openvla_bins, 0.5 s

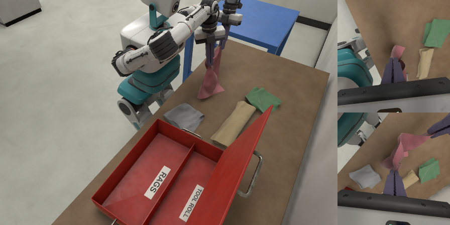R 200 -241 1109, 15 71 68, 99 -15 -5, 2. L 277 -346 1203, -8 83 55, 80 38 -46, 3. Base. Camera 904, 1 -65 -76

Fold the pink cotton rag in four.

151 124 85 128 183 158 0 166 123 85 130 156 100 11 128 128 128
